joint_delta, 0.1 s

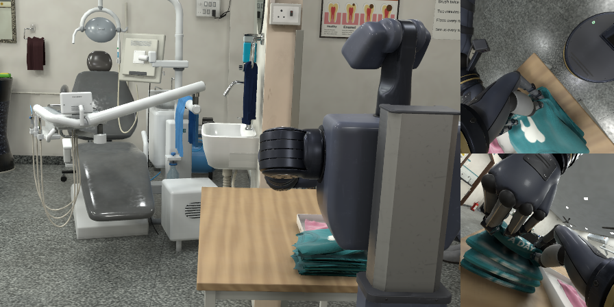R joints 32 32 -42 70 137 -64 -100, 523 -76 93, 6 77 -63, 5 63 78, 0, tips 17 39 125, 22 56 127, 4 52 128, -12 47 122, -27 49 109. L joints 68 -3 -85 83 67 -94 -11, 413 -78 103, 5 62 -79, 6 78 62, 0, tips 13 -36 125, 21 -50 126, 8 -53 127, -13 -47 121, -27 -49 110. Torso joints 638. Base. Camera -1201 388 705, 98 -3 -21, -3 -100 3

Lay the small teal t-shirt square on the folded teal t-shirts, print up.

R493502505499505491493500t503538479i496474488m501485492l500500500 L497484491484495498503499t508463480i497521489m497514492r500500500l500500500 B500500500
